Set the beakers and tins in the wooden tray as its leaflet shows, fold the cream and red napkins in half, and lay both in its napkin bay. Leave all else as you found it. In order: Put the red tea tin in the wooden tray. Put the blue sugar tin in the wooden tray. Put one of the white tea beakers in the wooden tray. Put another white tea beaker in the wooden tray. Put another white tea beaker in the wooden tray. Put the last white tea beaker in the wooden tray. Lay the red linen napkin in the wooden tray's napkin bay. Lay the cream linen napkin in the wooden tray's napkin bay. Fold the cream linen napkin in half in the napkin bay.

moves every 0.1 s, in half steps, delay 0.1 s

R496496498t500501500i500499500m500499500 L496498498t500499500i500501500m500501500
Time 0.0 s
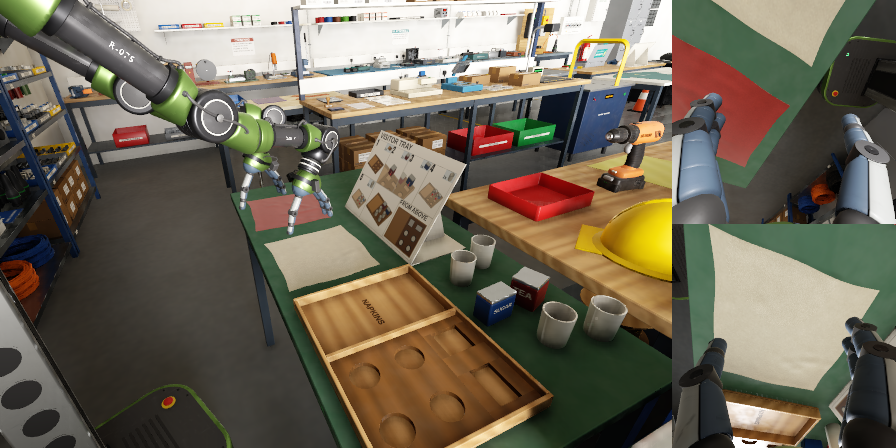C528 R473621482500600500569500572126t500425646i512574647m488574647e429535436 L436611505500600500431500428126t500575645i512426647m488426647e371529489

R499500497500502500500t500509500i500491500m500491500 L493504501500494500500t500491500i500509500m500509500
R505506493502504501500t500512500i500488500m500488500 L488512503500486500500t500488500i500512500m500512500
R511512490504508500500t500511500i500489500m500489500 L480524506500474500500t500489500i500511500m500511500
R514514487506514501500t500510499i500490499m500490499 L474534510500464500500t500489500i500511500m500511500
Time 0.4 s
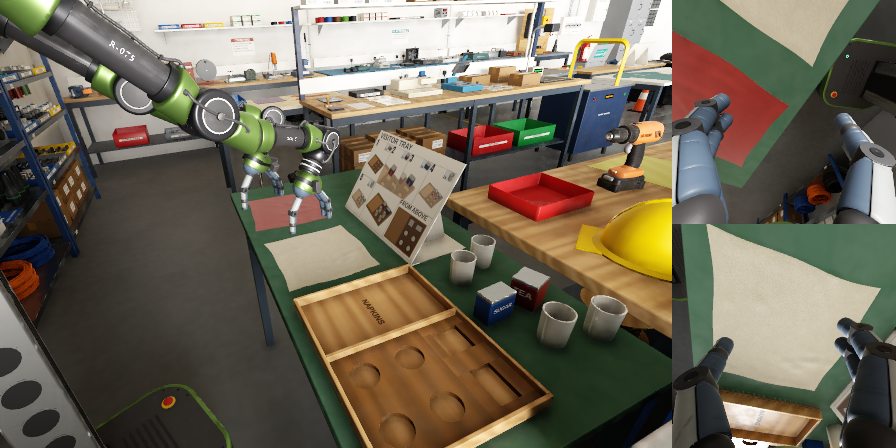C528 R474622482499600500570500571111t500435646i512563647m488563647e430534436 L435613506500600500434500424112t500565646i512436647m488436647e370529490

R518514484506518501500t500511500i500489500m500489500 L465538511500458500500t500489500i500511500m500511500
R520510485508520501500t500505500i500501500m500501500 L460536513501454498500t500489500i500511500m500511500
R519508486508520501500t500508501i500494501m500494501 L452532510501454498500t500489500i500511500m500511500
R518504488509522500500t500503500i500496500m500496500 L446526509501454498500t500489500i500511500m500511500
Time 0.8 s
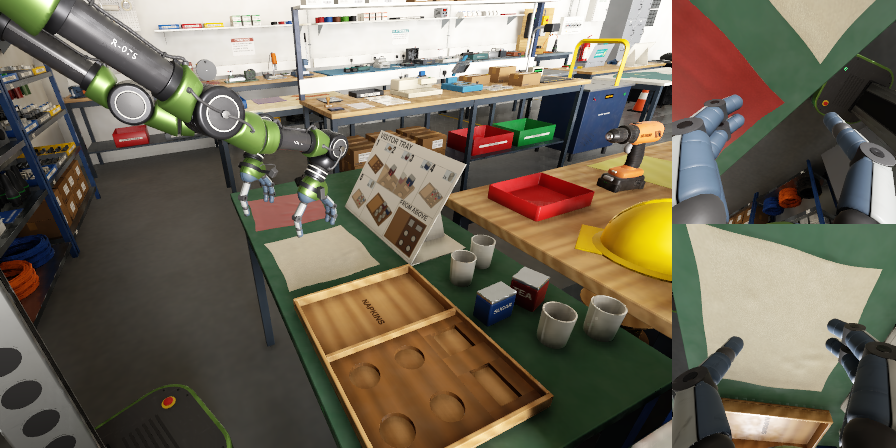C528 R478625480499600505577498564094t500445646i512556647m488556647e433533435 L430619508500600500455500411087t500552646i512449647m488449647e364535490

R518500488507522499500t500503499i500497499m500497499 L438520508501454498500t500489500i500511500m500511500
R518496488507526499500t500501499i500497499m500497499 L431514507501454498500t500489500i500511500m500511500
R520492489509526500500t500509500i500494500m500494500 L423506506501452498500t500489500i500512500m500512500
R522490490509528500500t500519499i500486500m500486500 L417498505501452498500t500488500i500512500m500512500
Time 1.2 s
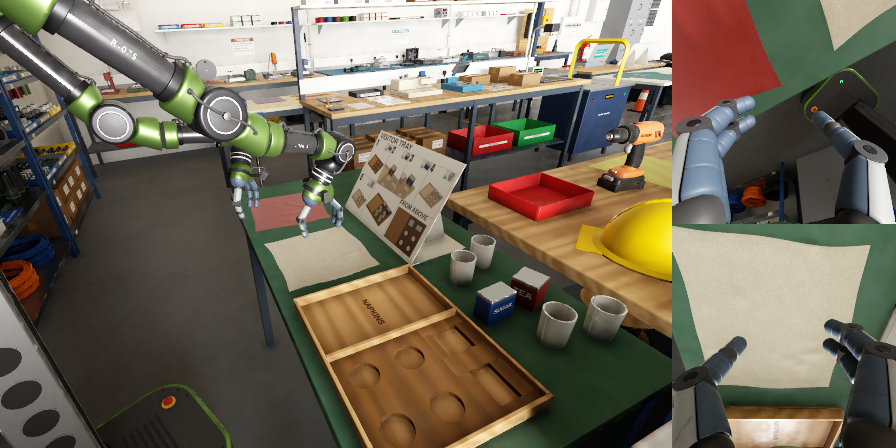C528 R481625478500600509585495552085t500449645i512551647m488551647e435533432 L420623510500600501482501402060t500539646i512462647m488462647e350546488

R524488491511530500500t500498500i500501500m500501500 L409494504500454500500t500488500i500512500m500512500
R523486488511534500500t500492500i500504500m500504500 L407490503500454500500t500498499i500502499m500502499
R525482487512536498500 L403486504500454500500t500491497i500507498m500507498
R523480486512536498500 L402484505500454500500t500495500i500505500m500505500
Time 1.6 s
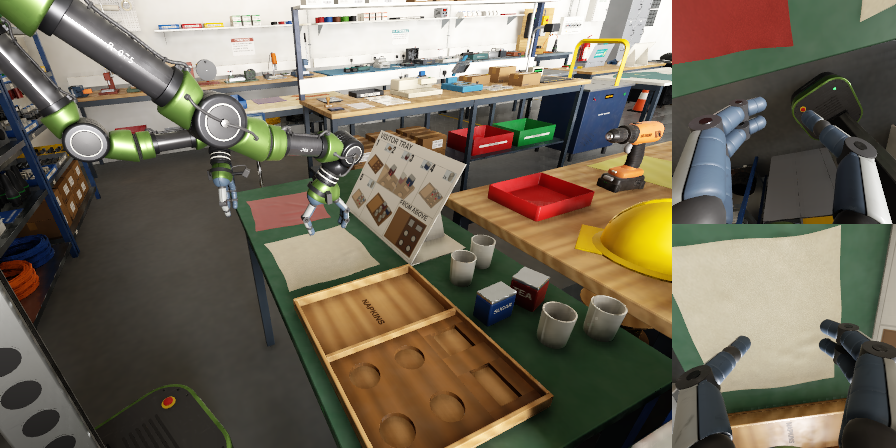C528 R486624477502599515593493535080t500451646i512548647m488548647e436535427 L405622511501600501510501400040t500529645i512472646m488472646e332556482

R522476484513536499500 L399484506500454500500t500496500i500504500m500504500
R524474480513538501500 L399484506500454500500t500501501i500500501m500500501
R524472475514540502500 L399484506499454502500t500490497i500507498m500507498
R523472473514542502500 L401482507499454502500t500500501i500500501m500500501
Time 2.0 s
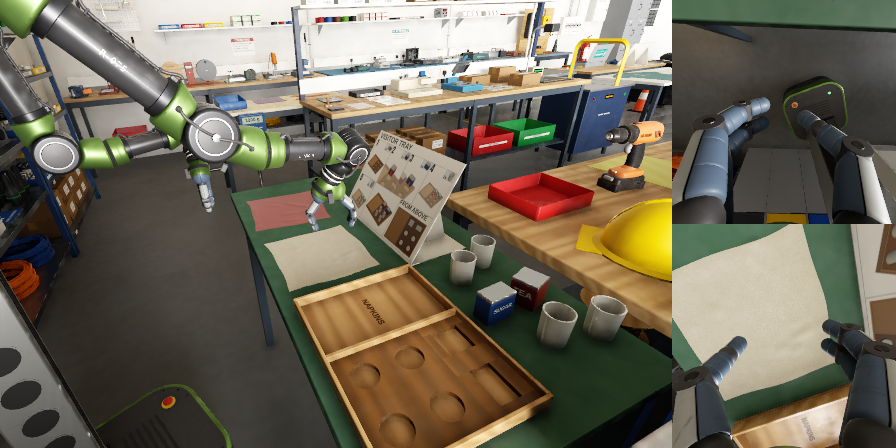C528 R491620474506598521599491513083t500449646i512550647m488550647e434540421 L388619512501600501537501407031t500524645i512476646m488476646e315561474

R520470469515542500500 L404482506500454500500t500493498i500506499m500506499
R517470466517542501500 L404484504500456500500t500504502i500499501m500499501
R515470461516542503500 L406484505500458500500t500503501
R514470458516542503500 L408486506499458502500
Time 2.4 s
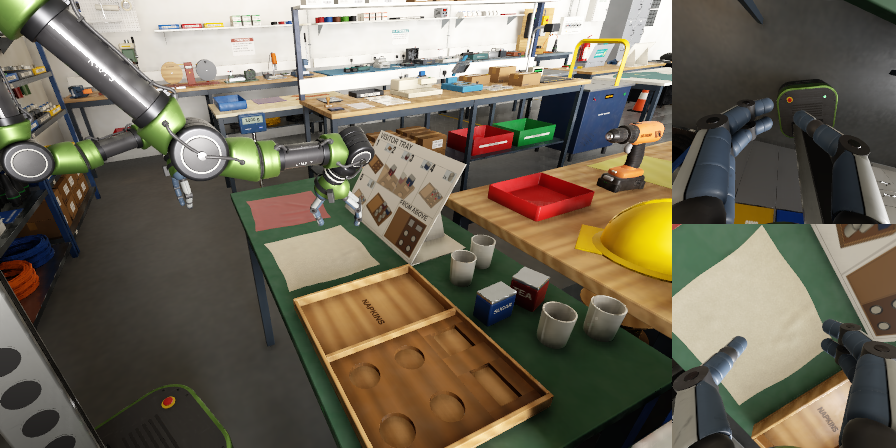C528 R495615469512595528599492487083t500449646i512550647m488550647e430545413 L371616513500600500561500420024t500520645i512480646m488480646e303562464

R514470458515542505500 L413486506499460502500
R512472457517542505500 L417486505500462500500
R509476460515538505500 L430488505502468501500
R506482466512530503500 L445490502502474501500
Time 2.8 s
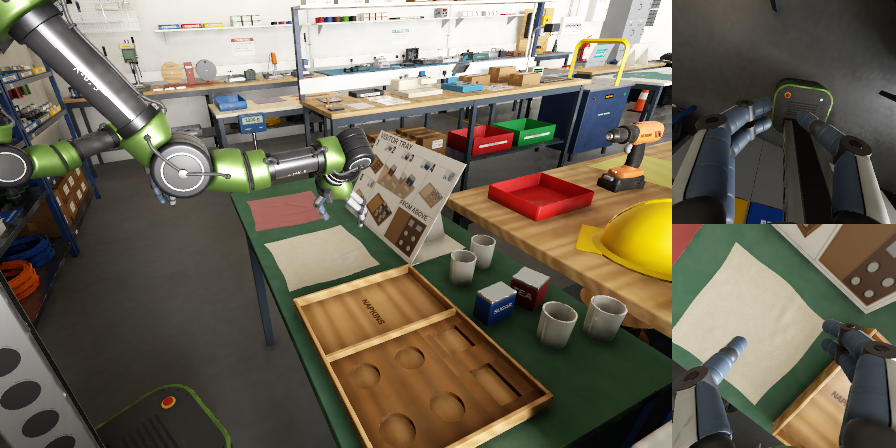C528 R497610462517593533592497462083t500449646i512550647m488550647e425550406 L356614514501600500578499437027t500523646i512479647m488479647e296561454

R503488477508520501500 L462494501501484503500
R500492489
L493498501500496500500
hold
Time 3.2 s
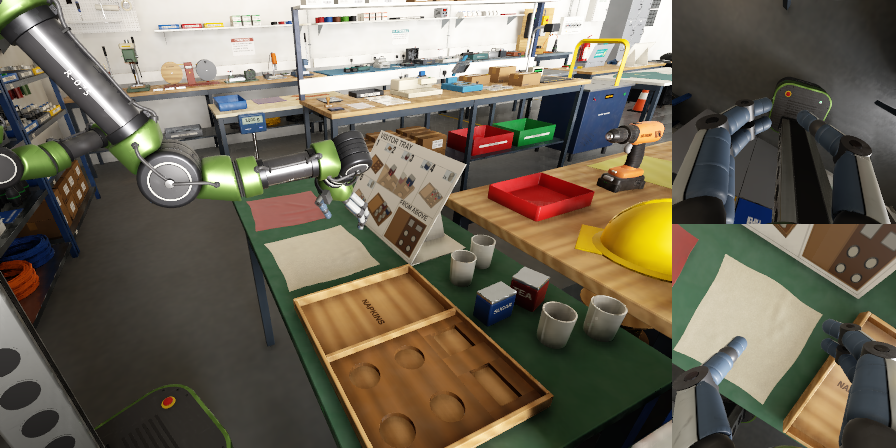C528 R498608458520592535587500451083t500449646i512550647m488550647e421553402 L351613514500600500583500445027t500523646i512479647m488479647e295560448

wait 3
L496500498
R496498498 L496500498
R496498498
L496498498
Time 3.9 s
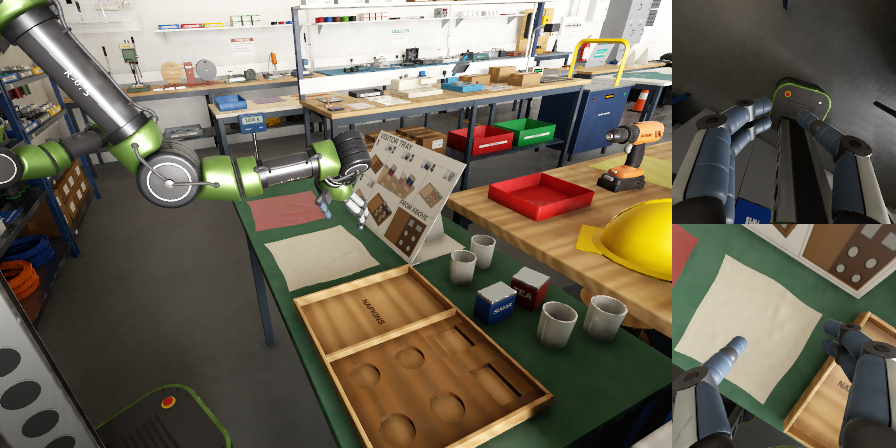C528 R498608458520591535587500451083t500449646i512550647m488550647e421553401 L351613514500600500584500445027t500523646i512479647m488479647e294560448

hold
hold
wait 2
B504498497
B511496493
